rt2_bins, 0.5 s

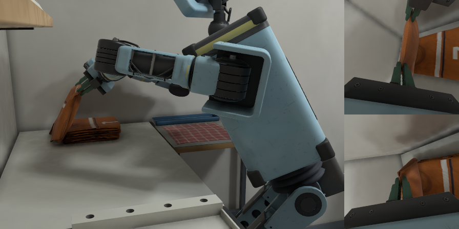R 740 -233 1009, 76 23 -61, -53 -31 -79, 6. L 661 -100 1011, 84 -11 -53, -54 -29 -79, 6. Base. Camera -13 1209 1251, 23 -95 -23, -97 -23 -1

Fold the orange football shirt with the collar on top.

0 124 126 125 128 128 128 245 125 126 126 128 128 128 247 128 128 128
